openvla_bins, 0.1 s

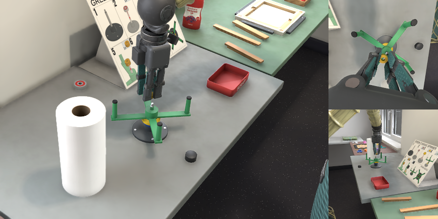R -38 -51 1106, -9 79 61, 49 57 -66, 19. Camera 779, 9 -78 -62

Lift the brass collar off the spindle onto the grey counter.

115 128 138 128 128 128 31
